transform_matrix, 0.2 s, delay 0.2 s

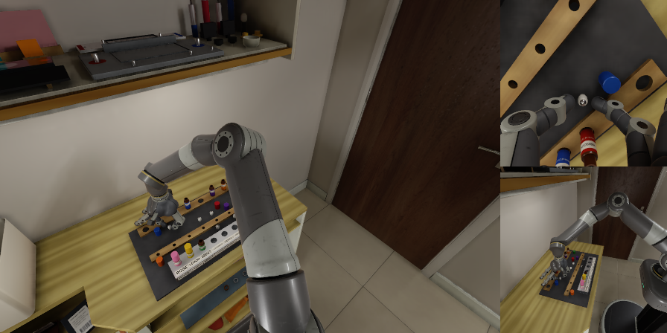R 678 74 37, 4 4 -100, 72 70 6, 24, tips 0 -25 175, 30 122 159, 0 22 178, -30 124 158. Base. Camera 11 109 841, 64 -42 -65, -56 -83 0
matrix: -0.697 0.716 0.038 0.678 0.717 0.695 0.043 0.074 0.004 0.058 -0.998 0.037; gripper: 0.024; thumb: 0.000 -0.025 0.175; index: 0.030 0.122 0.159; middle: 0.000 0.022 0.178; ring: -0.030 0.124 0.158
base: 0.000 0.000 0.000

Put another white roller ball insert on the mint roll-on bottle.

matrix: -0.697 0.716 0.040 0.678 0.717 0.696 0.043 0.074 0.003 0.058 -0.998 0.036; gripper: 0.025; index: 0.030 0.126 0.156; middle: 0.000 0.023 0.178; ring: -0.030 0.124 0.157
